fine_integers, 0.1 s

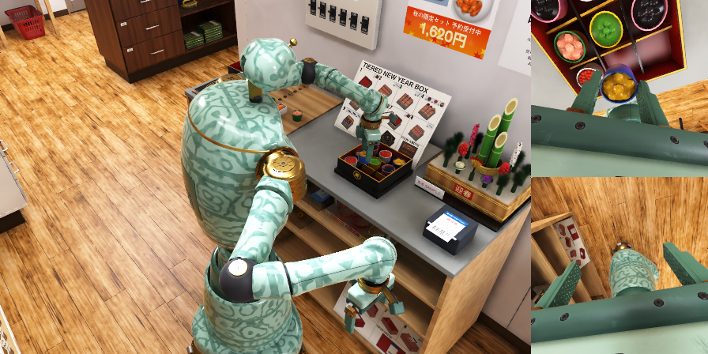R 165 -548 158, 1 0 -100, -94 -34 -1, 110. L 504 45 128, -1 1 -100, -26 -97 0, 47. Base. Camera -238 -1050 1112, 24 73 -65, 94 -34 -4
16505,-54811,15827,-25644,18036,-123,11000,50382,4485,12848,-31087,4096,174,4655,0,0,0

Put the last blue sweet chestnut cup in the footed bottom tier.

16492,-54781,15844,-25637,18032,-131,11000,50687,4076,12941,-31165,3971,144,4219,-10,-26,2
